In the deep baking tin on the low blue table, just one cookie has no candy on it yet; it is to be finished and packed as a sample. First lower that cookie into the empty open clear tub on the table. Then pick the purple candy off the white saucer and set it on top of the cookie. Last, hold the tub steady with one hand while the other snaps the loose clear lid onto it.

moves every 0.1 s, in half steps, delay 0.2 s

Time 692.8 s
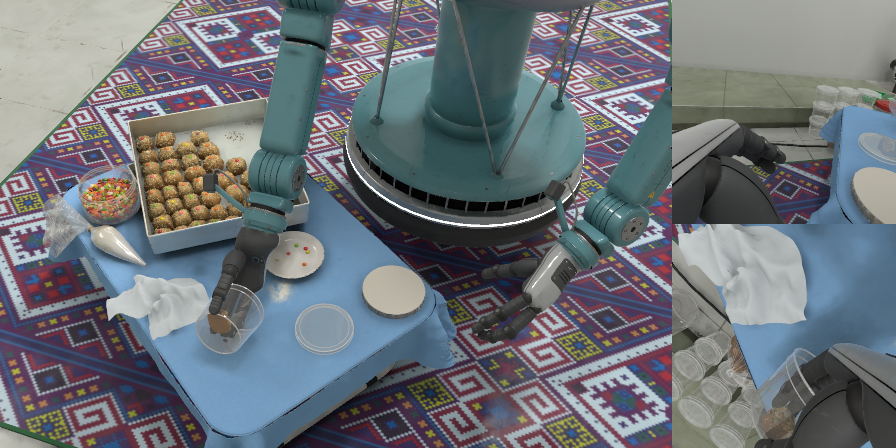C546 R464695392468500405500600500030t516524624i521569625m504570625e495613478 L561705408427566518524500597095t515508624i521398625m504398626e626613446

hold
hold
hold
hold
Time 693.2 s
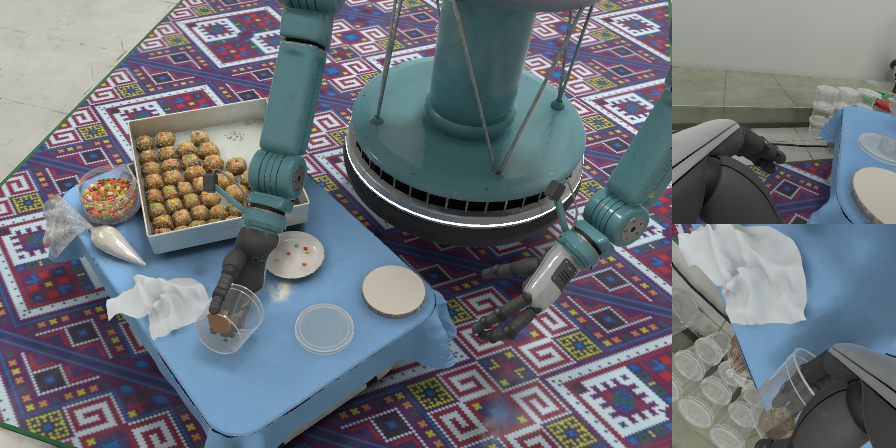C546 R464695392468500405500600500030t516524624i521569625m504570625e495613478 L561705408427566518524500597095t515508624i521398625m504398626e626613446

hold
hold
hold
hold
hold
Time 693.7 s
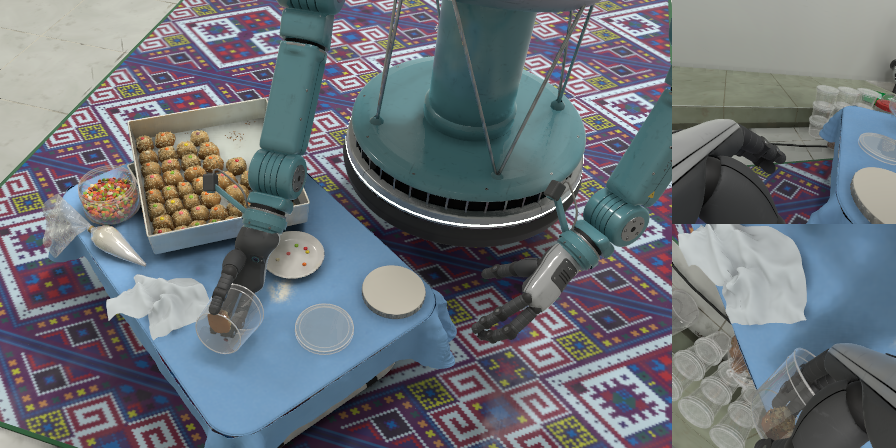C546 R464695392468500405500600500030t516524624i521569625m504570625e495613478 L561705408427566518524500597095t515508624i521398625m504398626e626613446

Ri500498500
hold
hold
hold
